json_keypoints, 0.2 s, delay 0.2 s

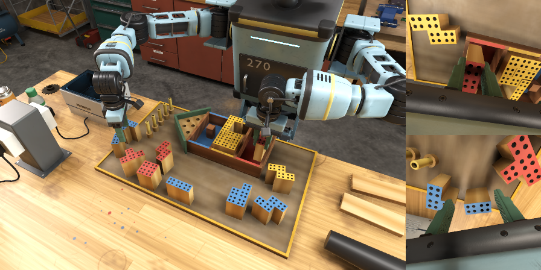R 539 -393 126, -1 1 -100, 86 51 0, 69. L 416 76 163, -1 -1 -100, 0 -100 1, 26. Base. Camera 1028 187 800, -63 -33 -71, -45 89 -2
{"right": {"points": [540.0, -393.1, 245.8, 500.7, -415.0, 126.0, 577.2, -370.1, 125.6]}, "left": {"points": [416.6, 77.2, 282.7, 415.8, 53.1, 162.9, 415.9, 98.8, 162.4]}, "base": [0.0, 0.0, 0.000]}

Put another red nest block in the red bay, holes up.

{"right": {"points": [559.0, -421.0, 242.4, 518.8, -440.3, 122.5, 599.2, -402.6, 122.3]}, "left": {"points": [416.5, 77.5, 275.7, 415.8, 58.6, 155.9, 415.8, 93.7, 155.5]}, "base": [-0.1, -0.1, 0.000]}
